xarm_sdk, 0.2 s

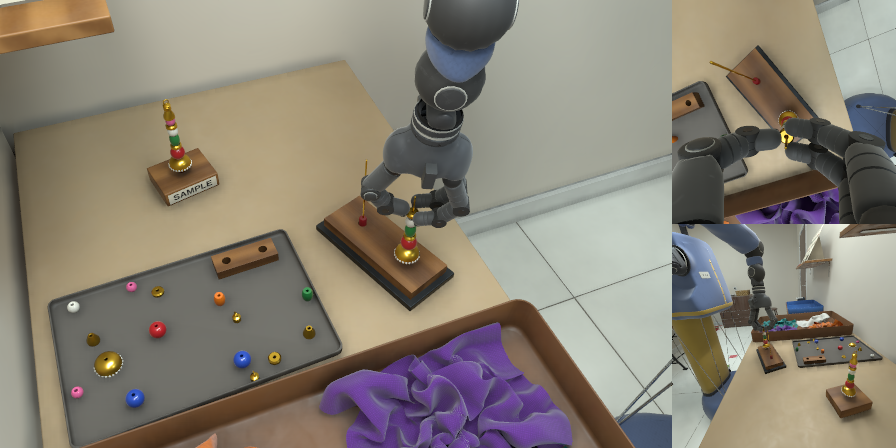R 615 -284 138, 4 -14 -99, -98 17 -7, 3, tips 0 -14 158, 15 10 160, -15 12 160. Base. Camera 807 324 820, -9 -66 -75, -99 13 1
arm.set_servo_cartesian([615.2, -283.7, 137.5, -176.1, -7.6, -100.4])
arm.set_gripper_position(16)
arm.move_thumb(0.0, -14.4, 158.4)
arm.move_index(15.2, 9.8, 159.6)
arm.move_middle(-15.2, 12.3, 160.4)
base.move(0.0, 0.0, 0.0)

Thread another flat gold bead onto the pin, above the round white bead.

arm.set_servo_cartesian([614.4, -283.2, 130.5, -176.0, -7.5, -100.4])
arm.set_gripper_position(1)
arm.move_thumb(0.0, -13.3, 157.6)
arm.move_index(15.2, 9.3, 159.5)
arm.move_middle(-15.2, 9.9, 159.1)
base.move(0.0, -0.1, 0.0)
